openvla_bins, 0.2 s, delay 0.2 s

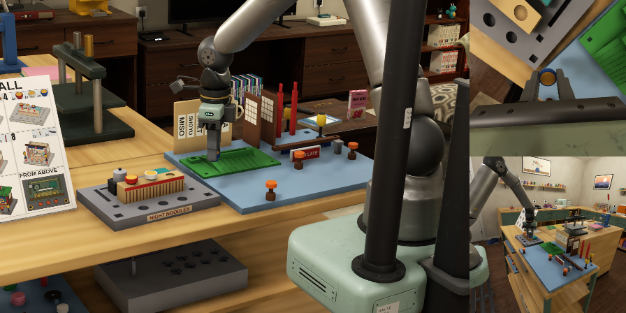R -47 -9 1697, -3 94 35, 18 -34 92, 26. Base. Camera 701, 4 -94 -35

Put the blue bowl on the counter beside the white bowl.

104 137 127 128 128 128 0 128 128 128
